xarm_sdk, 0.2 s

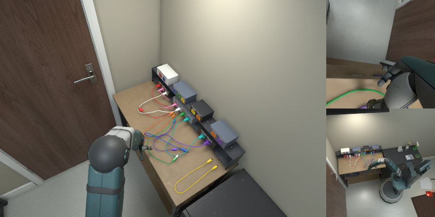R 461 -340 39, -12 -66 -74, 62 53 -58, 20, tips 15 22 125, 15 72 125, 6 43 74. Base. Camera 6 -141 977, 54 -35 -76, -52 -85 3
arm.set_servo_cartesian([461.4, -340.1, 39.4, -142.3, 20.0, 145.6])
arm.set_gripper_position(177)
arm.move_thumb(15.0, 22.4, 124.5)
arm.move_index(15.0, 71.6, 125.2)
arm.move_middle(6.2, 43.2, 74.3)
base.move(0.0, 0.0, 0.0)

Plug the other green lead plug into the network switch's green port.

arm.set_servo_cartesian([463.7, -326.4, 67.3, -142.3, 20.0, 147.1])
arm.set_gripper_position(174)
arm.move_thumb(15.1, 23.4, 124.7)
arm.move_index(14.7, 70.7, 125.5)
arm.move_middle(6.2, 43.2, 74.5)
